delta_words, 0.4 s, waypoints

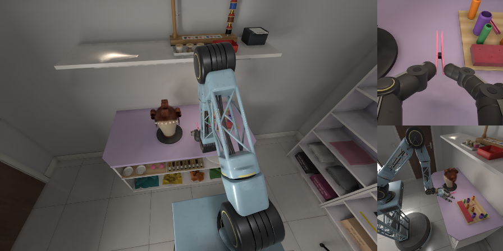R 80 822 684, -11 54 83, 99 0 13, 10, tips 0 -18 175, 30 98 175, 0 15 177, -30 99 175. Base. Camera 938, 0 74 67, 100 0 0

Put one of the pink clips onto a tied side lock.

R left 103 up 15 near 31 ccw 1 close 10t500511495i500497501m500484493r500498501 B500500501
